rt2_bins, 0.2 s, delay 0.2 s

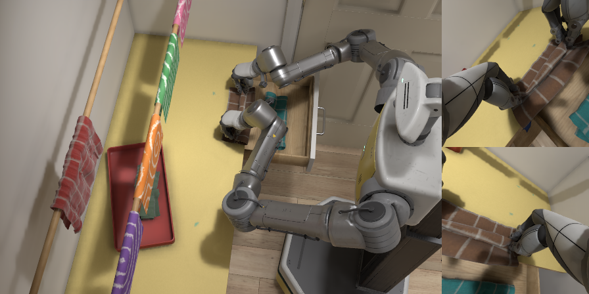R 567 -350 789, -8 1 -100, 99 -10 -8, 0, tips 17 44 135, 26 56 136, 6 56 136, -11 51 132. L 550 -164 791, -7 2 -100, -98 20 7, 0, tips 17 -41 135, 24 -57 136, 7 -56 137, -12 -51 131. Base. Camera 344 764 2441, 13 -46 -88, -96 -27 0

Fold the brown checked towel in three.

0 130 128 128 128 128 128 255 125 105 136 131 147 133 128 142 131 128 139 128 131 128 128 128 128 128 255 125 151 136 131 109 134 129 113 131 128 117 129 128 128 128
